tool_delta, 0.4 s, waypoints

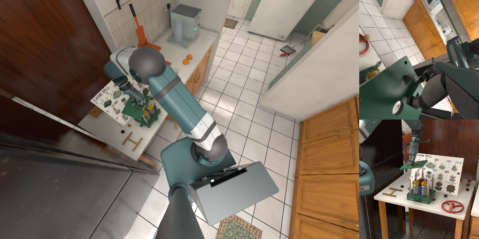R -256 639 413, -20 97 -15, 93 14 -33, 26, tips 18 17 125, 16 70 125, 6 45 63. Base. Camera 929, 0 90 44, 100 0 0

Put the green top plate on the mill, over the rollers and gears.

R552491498505508515485t501529493i503472490m500500500 B500500500
